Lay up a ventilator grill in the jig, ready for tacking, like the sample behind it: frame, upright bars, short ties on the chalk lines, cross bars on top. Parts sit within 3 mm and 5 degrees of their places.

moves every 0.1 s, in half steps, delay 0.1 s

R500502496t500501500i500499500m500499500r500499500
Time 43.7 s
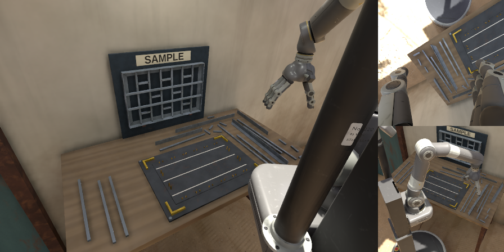C532 R614591447500600500400500505152t500408676i530590678m500590678r470590678e601477352

R500492496t500509500i500491500m500491500r500491500
R498482497t500512500i500488500m500488500r500488500
R499468498t500511499i500489499m500489499r500489499
R499454498t500508499i500490499m500490499r500490499
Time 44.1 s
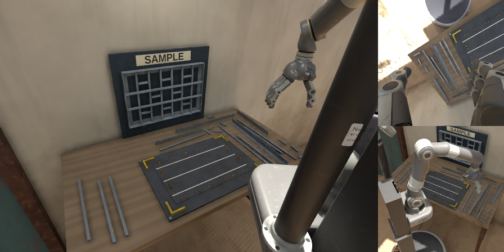C532 R614587447500600500400500505136t500419676i530578678m500578678r470578678e600477350

R500456496t500507500i500489500m500489500r500489500
R500470496t500507500i500488500m500488500r500488500
R501484497t500507500i500488500m500488500r500488500
Rt500507500i500488500m500488500r500488500
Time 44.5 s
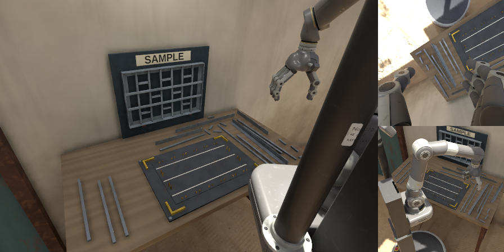C532 R614580447500600500400500505115t500426676i530565678m500565678r470565678e600476348

Rt500508499i500488500m500488500r500488500
Rt500508499i500488500m500488500r500488500
Rt500509499i500488500m500488500r500488500
Rt500510500i500488500m500488500r500488500
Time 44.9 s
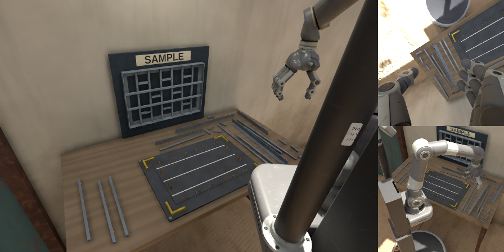C532 R614580447500600500400500505093t500435676i530551678m500551678r470551678e600476348

R497500495t500511500i500488500m500488500r500488500
R497500492t500511500i500488500m500488500r500488500
Rt500511500i500488500m500488500r500488500
Rt500512500i500488500m500488500r500488500
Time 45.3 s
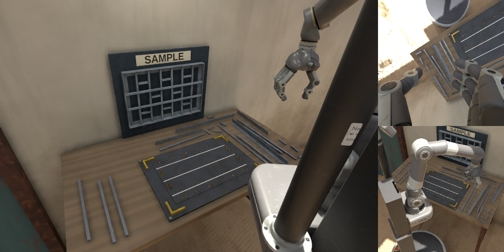C532 R614580447500600500400500505067t500447676i530537678m500537678r470537678e600476347

Rt500512500i500488500m500488500r500488500
Rt500512500i500488500m500488500r500488500
Rt500512500i500490500m500490500r500490500
Rt500512500i500495500m500495500r500495500
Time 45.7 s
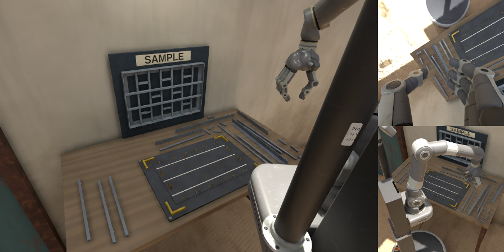C532 R614580447500600500400500505041t500460676i530523678m500523678r470523678e600476347

Rt500512500i500496500m500496500r500496500
Rt500512500
Rt500512500 B504500507
Rt500504499i500497499m500497499r500497499 B512500522
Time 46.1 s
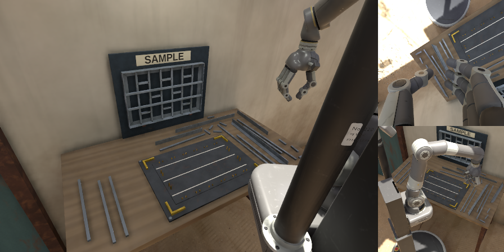C532 R613580447500600500400500505024t500473676i530520678m500520678r470520678e599476348

Rt500501500i500499500m500499500r500499500 B521501540
R493502500t500503499i500499499m500499499r500499499 B528501553
R489500498t500510497i500496499m500496499r500496499 B531502557
Rt500504500i500501500m500501500r500501500 B530502556
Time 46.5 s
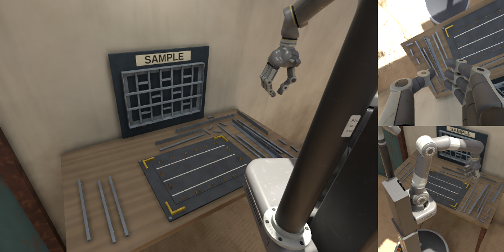C532 R592580461500600500401500490017t500477675i530518677m500518677r470518677e594476359

Rt500503499i500499500m500499500r500499500 B524502547
Rt500498502i500503501m500503501r500503501 B516501531
B507501513
R497516528
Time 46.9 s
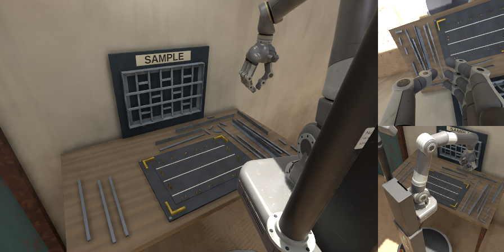C532 R577580467500600500402500479017t500479675i530519678m500519678r470519678e588478373

hold
hold
hold
hold
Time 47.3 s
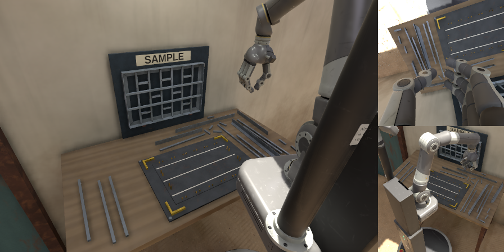C532 R578580467500600500402500480018t500478676i530519678m500519678r470519678e589478374

hold
hold
hold
R482500505500508500500 B500500500
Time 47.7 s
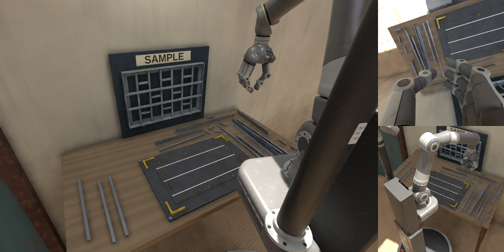C532 R578580467500600500402500479018t500478676i530519678m500519678r470519678e589478374

R459500510500518500500
R426500519499532503500
R400500526499544503500
R390500528501548502500
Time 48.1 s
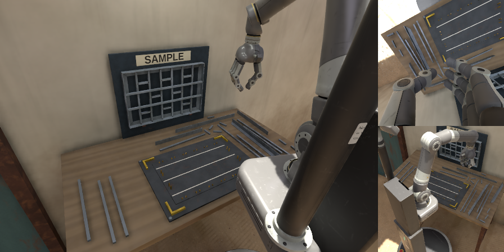C532 R562580471499600500400499503018t500478676i530519678m500519678r470519678e585480379

R387500528501548502500
R389500527500548504500
R389502527502550503500
R389500527502550503500
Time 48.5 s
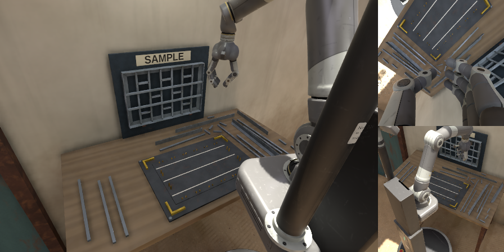C532 R537580477498600501408498540018t500478676i530519678m500519678r470519678e576485388

R387500528503548505500
R390504528503548505500
R395514525502548503500
R410544522504540502500
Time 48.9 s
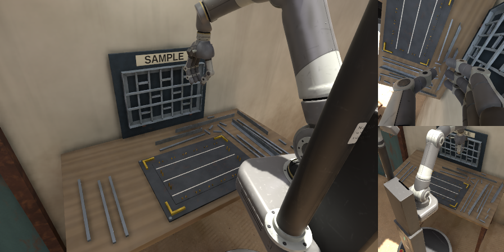C532 R513581483497600503430495571018t500478676i530519678m500519678r470519678e564493397

R429578519504530502500
R452598514504522502500
R470608510501516502500
R480612506501510502500
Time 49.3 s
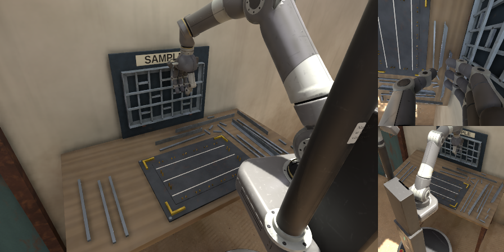C532 R500601486497600504444495583018t500478676i530520678m500520678r470519678e554502404

R486616504502506503500
R491616504504504502500
R494616502503504501500
R497616502
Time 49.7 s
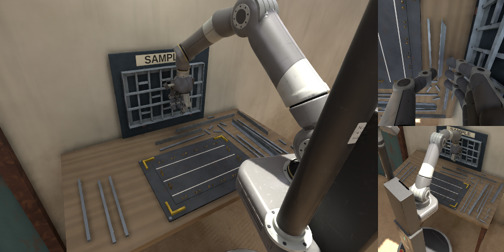C532 R497627487497600506448494585018t500478676i530520678m500520678r470520678e548512410

R498614501501502502500
R502604499
R502586499
R503560501
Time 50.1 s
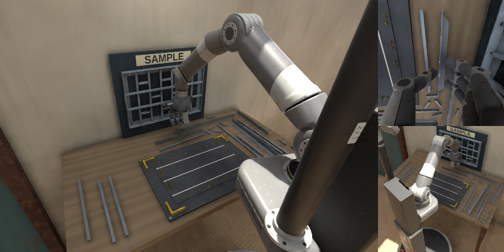C532 R496649487497600506449494586018t500478676i530520678m500520678r470520678e544523417

R503538501
R503518501
hold
hold
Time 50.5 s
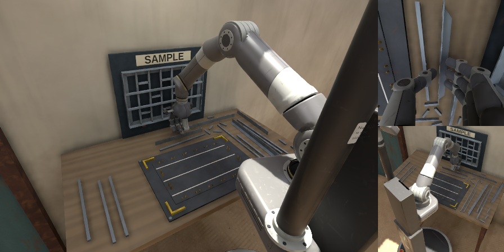C532 R497655487496600506449493586018t500478676i530520678m500520678r470520678e543526418

hold
R500500500
hold
R499500503
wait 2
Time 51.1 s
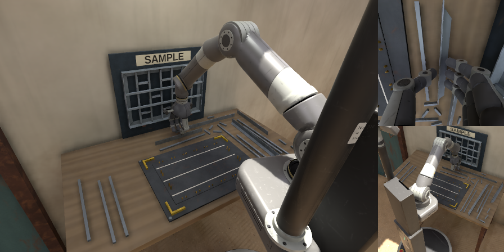C532 R496655487496600506449493586018t500478676i530520678m500520678r470520678e543526418

hold
R502514499
R502528499
R500530500
R498522501
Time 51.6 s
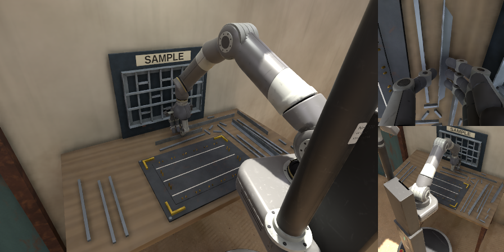C532 R497659487497600506449493586018t500478676i530520678m500520678r470520678e543529419

R500516500
R502514499
hold
hold
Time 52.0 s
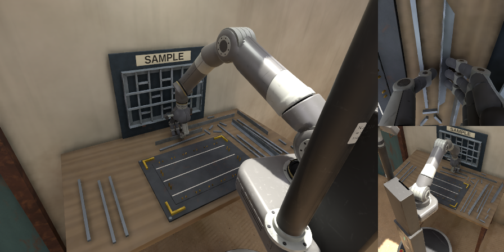C532 R497662487496600506449493586018t500478676i530520678m500520678r470520678e542530420

hold
R500500500
Rt500505500i500496500m500496500r500496500
Ri500495500m500495500r500495500
Rt500506500i500495500m500495500r500495500
Rt500506500i500495500m500495500r500495500
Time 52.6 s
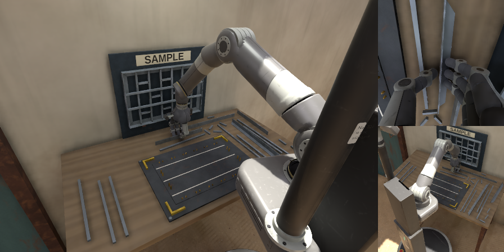C532 R497662487496600506449493586011t500482676i530516678m500516678r470516678e542530420

Rt500506500i500495500m500495500r500495500
Rt500506500i500495500m500495500r500495500
Rt500503500i500495500m500495500r500495500
Rt500502499i500499500m500499500r500499500
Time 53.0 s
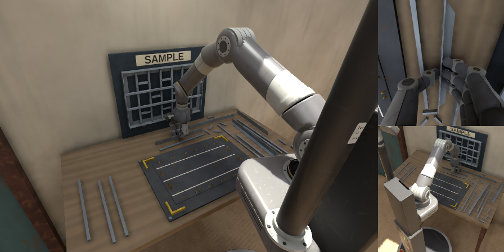C532 R497662487496600506449493586001t500487676i530511678m500511678r470511678e542530420

Rt500510495i500495498m500496498r500496498
Rt500519490i500491495m500491495r500491495
Rt500525486i500487494m500487494r500487494
hold
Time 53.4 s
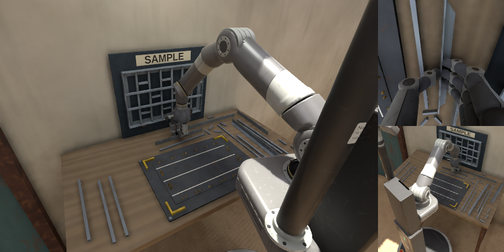C532 R497663487496600506449493586000t500489675i530509678m500509677r470509677e542530420

hold
hold
Rt500523488
R500496500
hold
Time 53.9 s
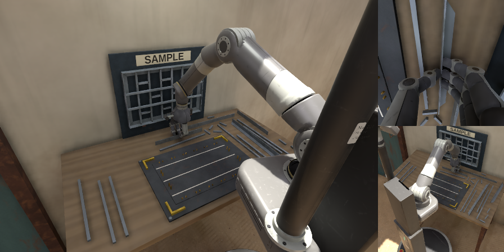C532 R497662487496600506449493586000t500489675i530509678m500509677r470509677e542530420

hold
R502478499
R508458497500496500500
R533438488500482500500
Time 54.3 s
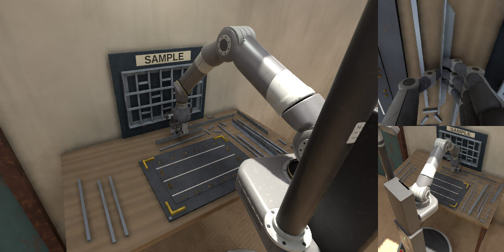C532 R497658487496600506448493585000t500489675i530509678m500509677r470509677e543527419

R561432477500468500500
R580450470500456500500
R589478464497450499500
R590494463497448499500
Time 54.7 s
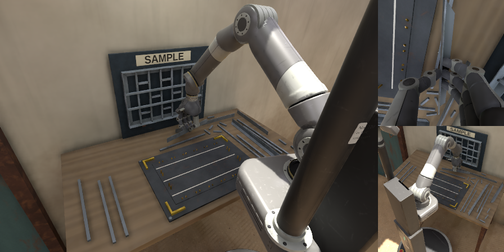C532 R513648480495600505424493565000t500489675i530509678m500509677r470509677e557513416

R592498465499448498500
R593498464500448500500
R592498462498448501500
R592498465497450499500
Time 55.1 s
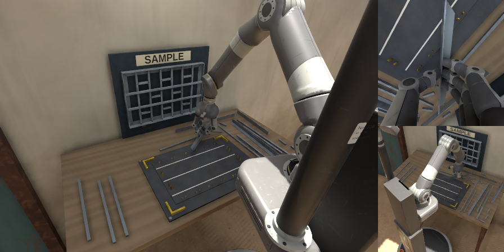C532 R534648472493600503405492529000t500489675i530509678m500509677r470509677e574505416

R592498465499450498500
R590498463499448498500
R590498463498448501500
R592500465498450501500
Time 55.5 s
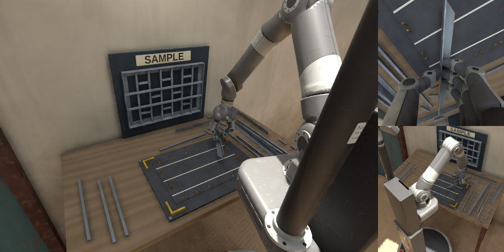C532 R554648464493600500401493490000t500489675i530509678m500509677r470509677e590501413

R588500467499450498500
R578504469499454498500
R565508472498462501500
R547514481498474501500
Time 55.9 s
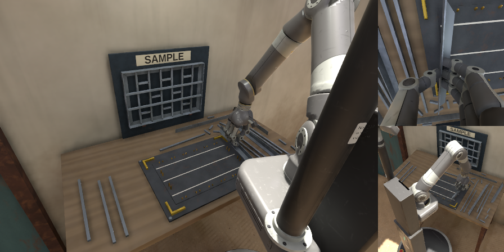C532 R571649457493600497410493456000t500489675i530509678m500509677r470509677e603499410

R528516489499484498500
R510510494
hold
hold
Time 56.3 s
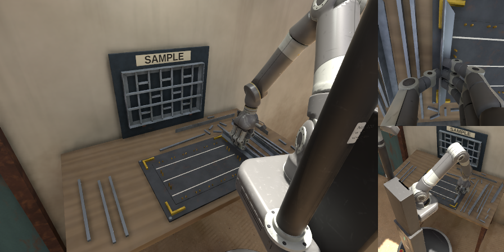C532 R575652455494600496414493450000t500489675i530509678m500509677r470509677e605500411

R502506503496500505500
R503516505495500510500
R502518503
R500514500499502503500
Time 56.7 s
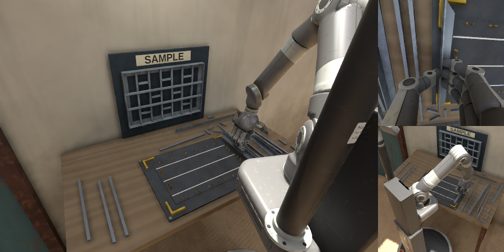C532 R576655456489599494414488450000t500489675i530509678m500509677r470509677e610503413

R495512496
R496512498
R499512498
R499512498
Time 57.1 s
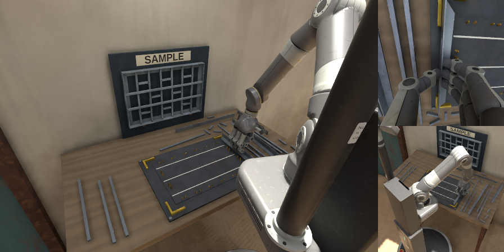C532 R575658456489599494414487451000t500489675i530509678m500509677r470510677e609505415

R499510498
R500510500
R501506502
R500502500
